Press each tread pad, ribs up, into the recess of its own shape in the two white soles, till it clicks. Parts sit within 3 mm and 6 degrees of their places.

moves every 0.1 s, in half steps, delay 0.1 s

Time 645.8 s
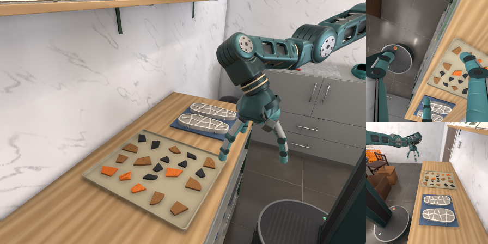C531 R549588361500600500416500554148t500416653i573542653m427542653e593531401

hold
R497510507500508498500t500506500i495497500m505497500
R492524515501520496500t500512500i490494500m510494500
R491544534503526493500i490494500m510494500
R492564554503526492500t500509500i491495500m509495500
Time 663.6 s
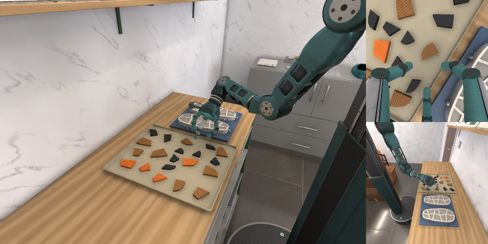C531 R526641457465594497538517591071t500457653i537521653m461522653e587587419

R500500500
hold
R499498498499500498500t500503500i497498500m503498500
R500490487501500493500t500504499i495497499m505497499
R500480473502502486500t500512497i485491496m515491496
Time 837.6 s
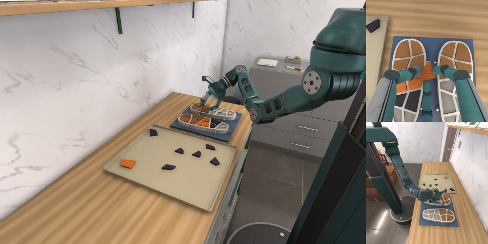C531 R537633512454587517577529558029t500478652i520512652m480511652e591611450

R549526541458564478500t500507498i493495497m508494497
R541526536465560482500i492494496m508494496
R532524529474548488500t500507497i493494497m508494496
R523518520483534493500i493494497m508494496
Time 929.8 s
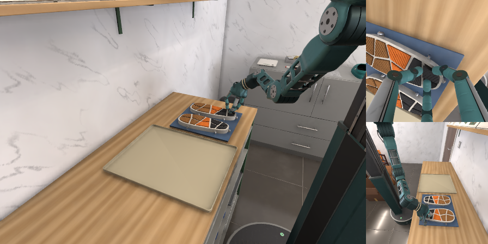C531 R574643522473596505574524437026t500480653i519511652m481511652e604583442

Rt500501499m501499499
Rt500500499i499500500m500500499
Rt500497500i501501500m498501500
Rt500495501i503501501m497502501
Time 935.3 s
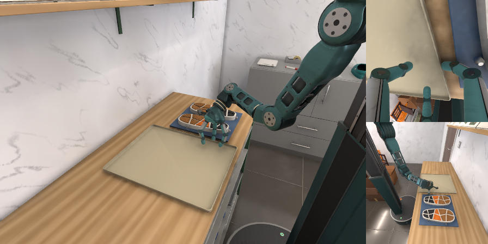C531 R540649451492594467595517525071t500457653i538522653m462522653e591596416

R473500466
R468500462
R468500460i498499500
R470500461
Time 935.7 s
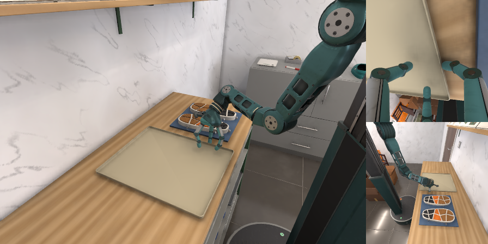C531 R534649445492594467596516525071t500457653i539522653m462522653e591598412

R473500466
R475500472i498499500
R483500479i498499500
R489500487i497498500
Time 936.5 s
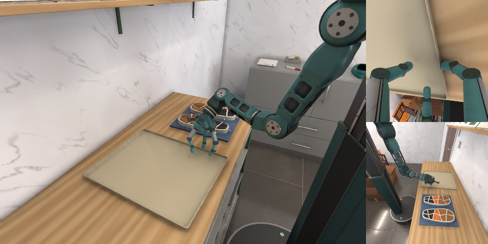C531 R528649436492594467595517525070t500457653i537521653m462522653e590598408

Ri501501500
hold
R500498500
R500484500
R499470498503498501500t500498500i503501500m498501500
R497468493511486504500t500492500i507504500m494504500
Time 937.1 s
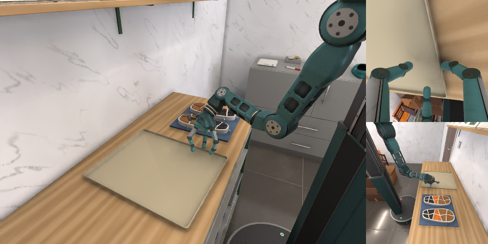C531 R528647436492594467595517525070t500457653i537521653m462522653e590598408

R491470482520472504500t500487500i512507500m489506500
R484464472532456502500t500483500i515509500m485508500
R483458464538448501500t500482500i516509500m484509500
R486468467535454499500t500482500i516509500m483510500
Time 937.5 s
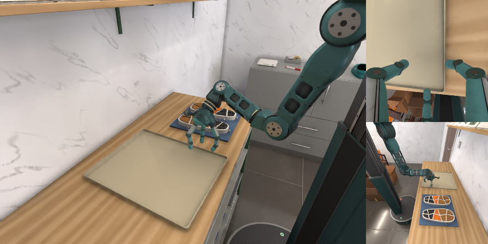C531 R526640433495598480588514545093t500445653i547527653m453527653e589599406

R490480474525466497500t500482499i516509499m484509499
R493490486514480498500t500485500i516509499m484509499
R497496495506492499500t500490500
Rt500492500
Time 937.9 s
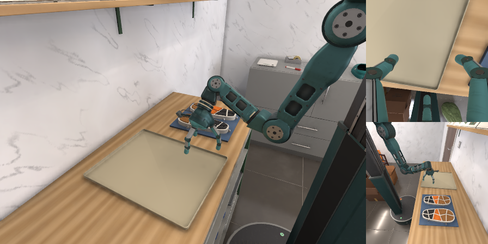C531 R524635428499600500573501568138t500422653i567539653m433539653e587599403

R500500500499500498500t500496499
Rt500499499
Rt500501500
hold
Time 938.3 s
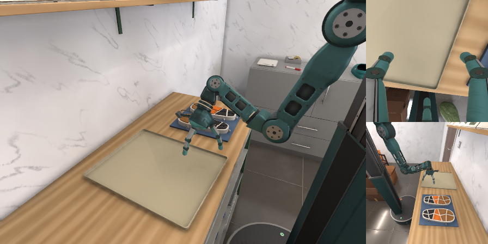C531 R524635428500600500572500569148t500415652i573542652m427542652e587599403

hold
hold
hold
hold
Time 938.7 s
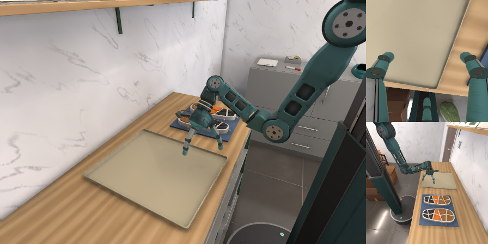C531 R524635428500600500572500569148t500416653i573542652m427542652e587599403

hold
hold
hold
hold
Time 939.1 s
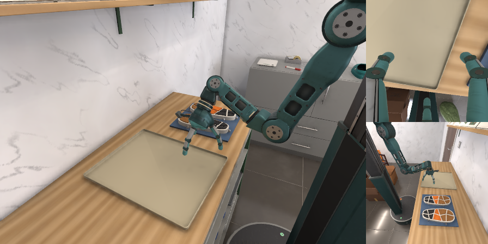C531 R524635428500600500572500569148t500416653i573542652m427542652e587599403

done
